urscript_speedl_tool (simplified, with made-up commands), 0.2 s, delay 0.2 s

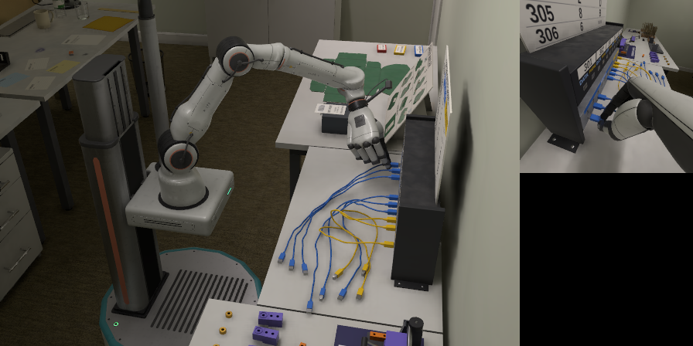R 378 1053 1639, 47 88 -11, -24 0 -97, 0, tips 22 55 176, 24 77 178, 9 62 98, -14 57 88, -30 57 79. Base. Camera 1144, -2 55 83, 100 3 0

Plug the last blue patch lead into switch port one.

speedl(in_tool([0.019, -0.002, 0.006, 0.00, 0.00, 0.00]), a=5)
rq_move(255)
set_thumb([0.000, 0.000, 0.000])
set_index([0.000, 0.000, 0.000])
set_middle([0.000, -0.001, -0.006])
set_ring([0.001, 0.002, -0.012])
set_little([0.000, 0.001, -0.006])
set_base([0.000, 0.000, 0.00])
